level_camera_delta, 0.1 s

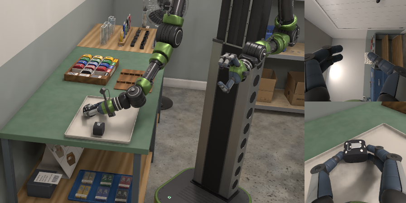R -217 814 1525, -70 49 52, 59 -3 81, 52, tips 0 -34 145, 12 35 147, -12 34 147. L 280 496 1267, -68 -16 -71, -3 98 -20, 55, tips 0 37 135, 12 -35 135, -12 -36 136. Base. Camera 845, 3 44 90, 100 -7 0

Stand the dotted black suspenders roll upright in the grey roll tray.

R505496497500500500507t500496500i500504500m500504500 L500500500500500500499t500500500i500500500m500500500 B500500500
